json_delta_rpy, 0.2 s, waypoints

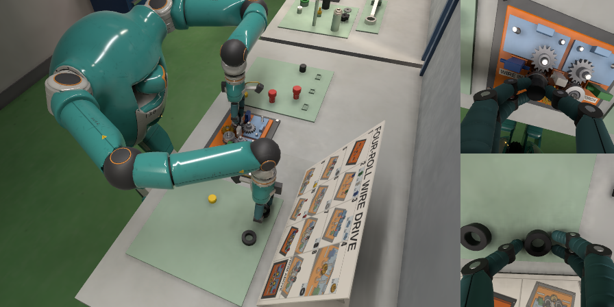R 624 -229 17, 1 1 -100, -10 99 0, 41, tips 0 -29 145, 12 29 147, -12 29 146. L 436 35 72, -1 1 -100, 26 -96 -1, 17, tips 0 18 145, 12 -16 146, -12 -16 146. Base. Camera 768 -661 786, -31 57 -76, 91 41 -6

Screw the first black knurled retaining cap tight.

{"right": {"position": {"x": 0.1, "y": -0.3, "z": -0.5}, "rotation": {"roll": -0.1, "pitch": 0.1, "yaw": 0.1}, "thumb": {"thumb_x": 0.0, "thumb_y": 0.1, "thumb_z": 0.0}, "index": {"index_x": 0.0, "index_y": 0.2, "index_z": 0.1}, "middle": {"middle_x": 0.0, "middle_y": 0.2, "middle_z": 0.0}}, "left": {"rotation": {"roll": -0.6, "pitch": -0.2, "yaw": -28.3}, "grip": 0.02, "thumb": {"thumb_x": 0.0, "thumb_y": -9.7, "thumb_z": -3.5}, "index": {"index_x": 0.0, "index_y": 7.5, "index_z": -2.6}, "middle": {"middle_x": 0.0, "middle_y": 7.7, "middle_z": -2.4}}, "base": {"forward": -0.3, "left": -0.5, "turn_left": 0.0}}
